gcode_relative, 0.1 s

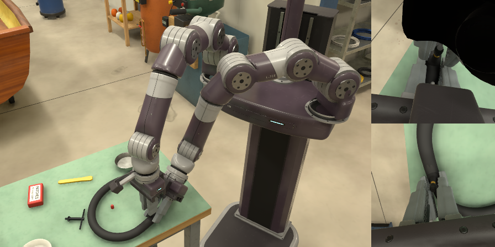R 541 -132 69, 0 0 -100, -21 -98 0, 17. L 531 -131 22, 77 -8 -64, -9 -100 1, 23. Base. Camera 1039 325 839, -68 -45 -58, -56 83 0

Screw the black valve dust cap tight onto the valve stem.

T1 G91 G1 X0.5 Y0.3 Z-0.2 A0.0 B0.1 C0.5 S17.0
T2 G91 G1 X0.0 Y0.0 Z0.0 A0.0 B0.0 C0.0 S0.0
